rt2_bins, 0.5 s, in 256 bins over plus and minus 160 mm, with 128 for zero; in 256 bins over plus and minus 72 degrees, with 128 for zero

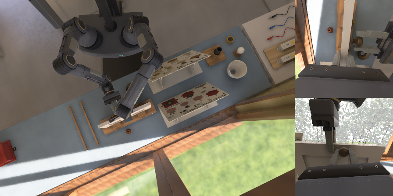R 588 40 242, 93 37 0, 36 -92 13, 30. L 607 97 242, 0 -2 -100, -93 -37 0, 19. Base. Camera 689 227 1520, -14 0 -99, 5 100 0

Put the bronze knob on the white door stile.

0 127 129 130 128 128 128 255 128 128 128 128 128 128 254 128 128 128
